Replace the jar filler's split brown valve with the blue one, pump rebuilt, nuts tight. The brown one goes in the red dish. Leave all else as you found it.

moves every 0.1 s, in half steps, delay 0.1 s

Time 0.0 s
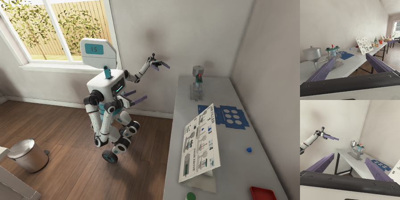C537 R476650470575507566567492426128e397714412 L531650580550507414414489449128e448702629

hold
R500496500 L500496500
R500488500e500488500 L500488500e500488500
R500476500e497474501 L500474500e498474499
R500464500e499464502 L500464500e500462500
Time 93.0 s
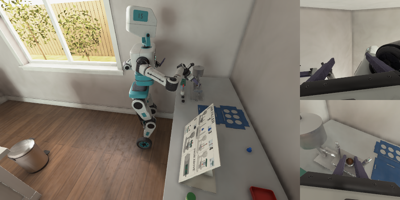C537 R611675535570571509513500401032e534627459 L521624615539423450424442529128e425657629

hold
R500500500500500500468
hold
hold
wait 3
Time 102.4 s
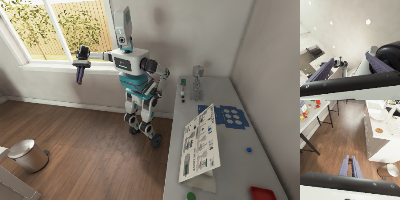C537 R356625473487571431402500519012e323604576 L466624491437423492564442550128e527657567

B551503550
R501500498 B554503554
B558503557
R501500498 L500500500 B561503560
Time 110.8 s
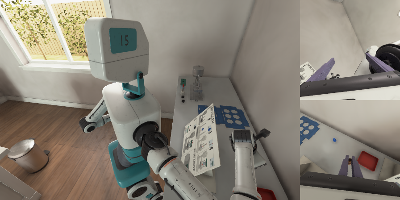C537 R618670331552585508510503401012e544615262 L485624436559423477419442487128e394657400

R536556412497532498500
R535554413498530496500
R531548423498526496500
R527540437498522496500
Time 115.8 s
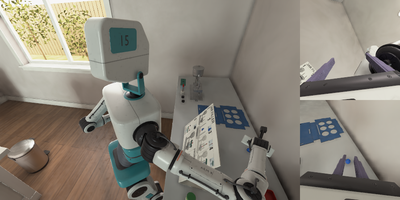C537 R650691375548572549570501429032e566628288 L485624436559423477419442487128e394657400

R505500515502494497500
R504502509501496498500
hold
hold
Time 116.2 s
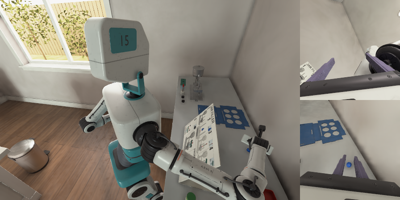C537 R651691379548571552573500432032e567629291 L485624436559423477419442487128e394657400

R498500499
hold
R500504500
R503528499
R504550498
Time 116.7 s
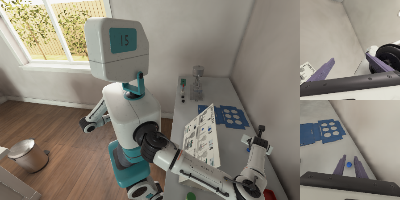C537 R651691378548571552573500432032e567629291 L485624436559423477419442487128e394657400

R504552498
R501540498
R500526500e501502506
R500516500
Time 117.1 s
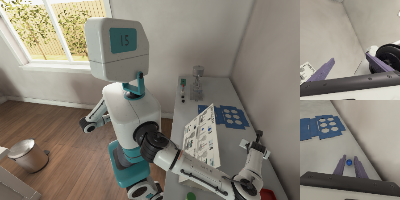C537 R651702378548571552573500432032e567633293 L485624436559423477419442487128e394657400

R502506501
hold
hold
R500498500500500500468
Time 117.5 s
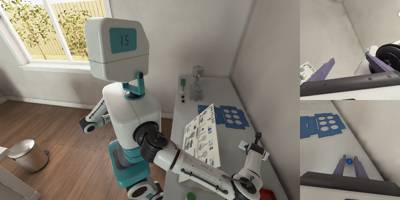C537 R652704378548571552573500432032e567633294 L485624436559423477419442487128e394657400

hold
hold
hold
hold
hold
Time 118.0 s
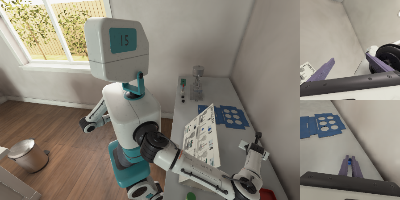C537 R652703378548571552573500432012e567633294 L485624436559423477419442487128e394657400

hold
hold
R497472501
R493440503
R475418510
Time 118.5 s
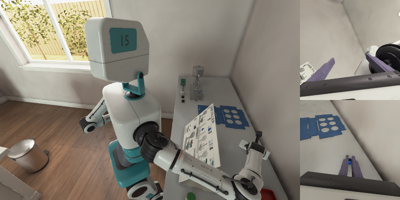C537 R651697378548571552573500432012e567630292 L485624436559423477419442487128e394657400

R453416516500498500500
R439416519
R432418522
R430418525499498502500
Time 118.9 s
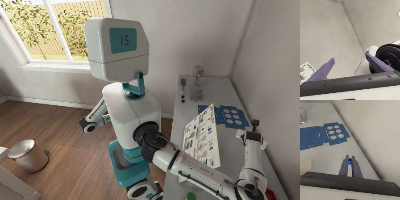C537 R639678382549570552573499432012e564624285 L485624436559423477419442487128e394657400

R430422525499496502500
R430422525
R429422524
R429422524502498501500e502470501
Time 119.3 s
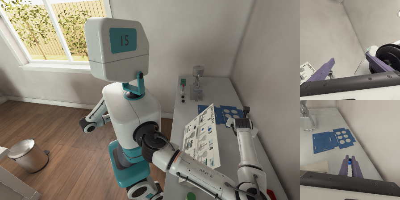C537 R625663387548571552574499433012e564620282 L485624436559423477419442487128e394657400

R428424526501496503500e505466503
R428424526499496502500
R427424528
R428422526500498500500
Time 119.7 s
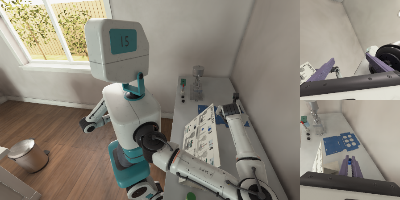C537 R609646392547571553575500434012e564613283 L485624436559423477419442487128e394657400

R429426524
R437434522499498502500
R448444520
R463460515500498500500
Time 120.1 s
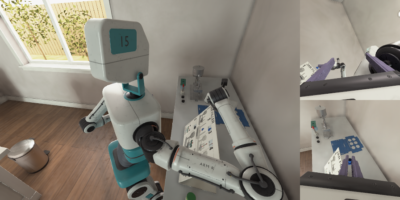C537 R594629397546571553576500435012e568605290 L485624436559423477419442487128e394657400

R475474510
R485484505502498501500
R491490504
hold
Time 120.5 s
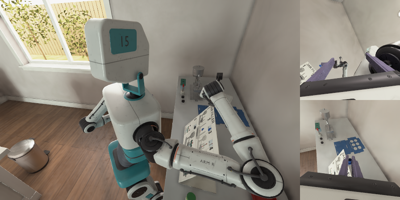C537 R589625399545571554577500436012e568603292 L485624436559423477419442487128e394657400

R500498500
hold
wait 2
B500500496
B500500489
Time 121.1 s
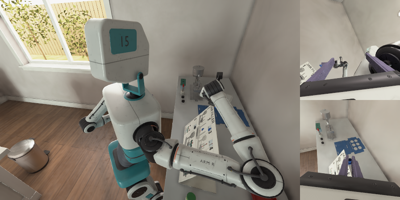C537 R589625399545571554577500436012e568603292 L485624436559423477419442487128e394657400

B500500481
B500500473
B500500466
B500500459
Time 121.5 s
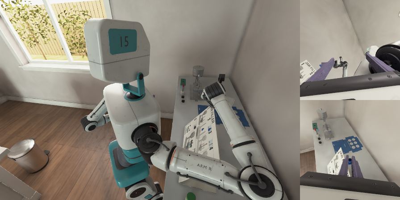C537 R591625392548571552573500432012e564603286 L488624435558423473419442491128e396657403

R501500498 B500500452
L501500498 B500500446
B500500440
R498500499 B500500435
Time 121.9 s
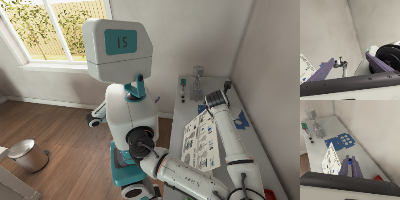C537 R592625373555571544563500422012e550603272 L496624430553423465418442503128e400657413

B500500430
B500500427
B500500424
B500500421
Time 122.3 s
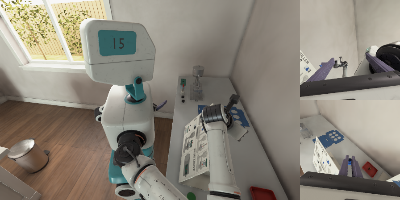C537 R588625346563571532545500411012e526603256 L507624422545423455421442520128e410657425

B500500419
B500500418
B500500418
R500500500499502502500 B500500419
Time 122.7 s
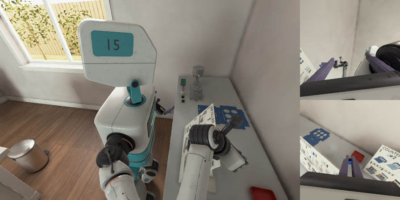C537 R577625315569571515521500402012e495603244 L517624409532423445428442539128e424657436

B500500420
B500500422
B500500425
B500500428
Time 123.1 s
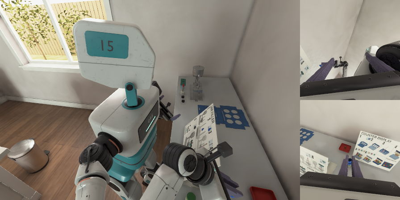C537 R559625289570571497496500400013e462603240 L524624395518423439440442556128e440657444

B500500432
B500500438
B500500443
B500500449
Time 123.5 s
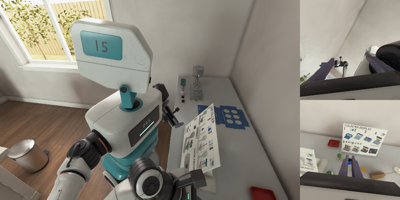C537 R539625271568571483475500403013e434603243 L527624381505423437453442567128e455657447

B500500455
B500500462
R502500501 B500500469
L502500501 B500500477
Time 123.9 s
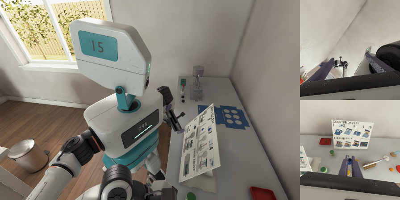C537 R522625260565571472461500408013e413603250 L527624371495423437464442573128e467657447

B500500484
R503500499500498500500 B500500492
B499500497
B495500495
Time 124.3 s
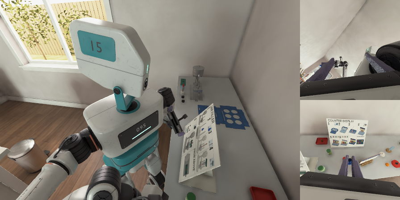C537 R518625258564571470457500410013e409603251 L527624369492423437467442575128e469657447

R499500502 L499500502 B489500489
B483500484
R498498503498500499500 B478500479
R497500501 B473501473
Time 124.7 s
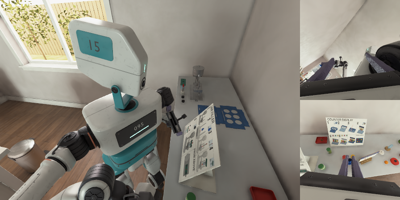C537 R510625260563571468454500411013e399603259 L523624371490423437470442576128e468657452

B468501468
B463501464
B459502460
L500500500 B454502455
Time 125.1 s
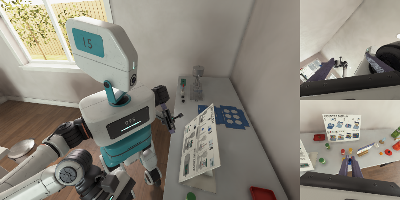C537 R492625267560571462447500415013e383603273 L515624375485423438476442578128e467657460

L500500500 B450502451
R497498501500502500500 B447502447
B443503444
B440504441
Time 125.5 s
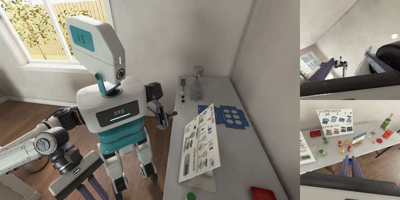C537 R462625281553571454434500425013e356603304 L502624385475423441488442581128e467657476

B437504438
B434504435
B432504433
B430504431
